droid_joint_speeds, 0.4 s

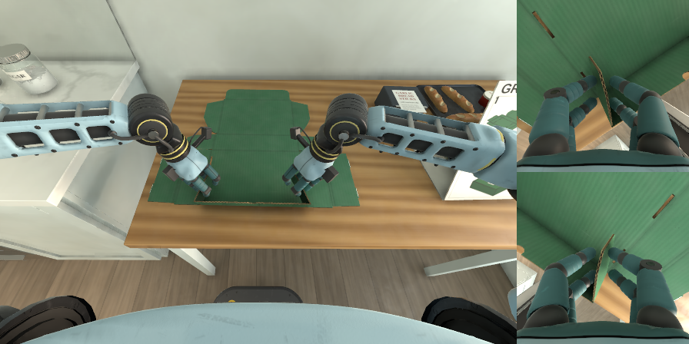R joints 78 50 -85 121 -95 79 -53, 394 -102 60, 0 21 -98, 56 -81 -17, 15, tips 19 -17 131, 19 15 131, -19 16 131, -19 -14 130. L joints 103 55 -112 123 -84 65 -59, 392 137 60, 0 -21 -98, -56 -81 18, 16, tips 18 16 131, 19 -16 131, -19 -16 131, -19 17 131. Torso joints 668. Base. Head 0 56. Camera 125 0 516, 56 0 -83, 0 -100 0

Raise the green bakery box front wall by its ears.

[0.02, 0.47, 0.23, 0.10, 0.34, 0.02, 1.41, 0.76, 0.000, -0.009, 0.000, 0.000, 0.017, 0.001, 0.000, 0.008, 0.000, 0.000, -0.011, 0.003, 0.20, 0.48, 0.02, 0.04, 0.30, 0.15, 1.33, 0.75, 0.000, 0.004, 0.000, 0.000, -0.013, -0.001, 0.000, -0.007, 0.000, 0.000, 0.004, 0.000, 0.000, 0.000, 0.000, 0.000, 0.00, 0.00]
